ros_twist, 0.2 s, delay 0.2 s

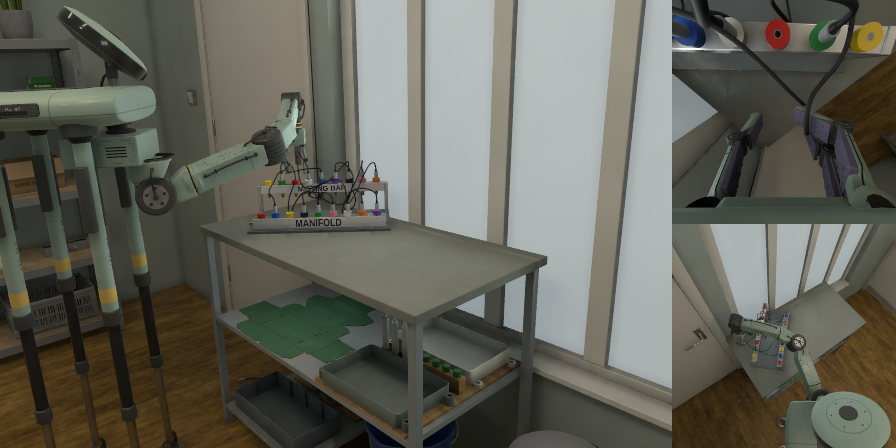R 612 470 957, 0 0 -100, -100 9 0, 55. Base. Camera 688 -1545 1313, 3 96 -27, 100 -4 -4

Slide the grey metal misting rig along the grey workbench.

twist: {linear: {x: -0.001, y: -0.016, z: 0.028}, angular: {x: 0.00, y: 0.00, z: 0.00}}
gripper: {position: 0.056}
cmd_vel: {linear: {x: 0.000, y: 0.000}, angular: {z: 0.00}}
